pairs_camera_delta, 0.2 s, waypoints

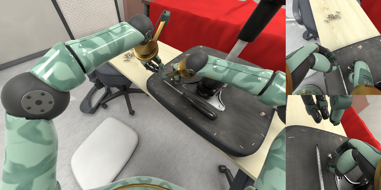R 137 -61 512, 1 59 81, 7 -81 58, 0, tips 15 31 90, 16 45 91, 5 37 54. L 65 -99 432, 72 34 60, 61 10 -79, 12, tips 14 -36 104, 17 -61 106, 4 -60 106. Camera 416, 0 -63 -78

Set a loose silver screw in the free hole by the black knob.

R: position x=+1 y=-2 z=-2 rotation rx=-0.4 ry=+0.1 rz=+0.0 thumb thumb_x=+0 thumb_y=+2 thumb_z=-1 index index_x=+1 index_y=-3 index_z=-1 middle middle_x=+0 middle_y=+0 middle_z=+0 | L: position x=+1 y=+0 z=+0 rotation rx=+0.2 ry=+0.0 rz=+0.1 grip=+1 thumb thumb_x=+0 thumb_y=+0 thumb_z=+0 index index_x=+0 index_y=+0 index_z=+0 middle middle_x=+0 middle_y=+0 middle_z=+0
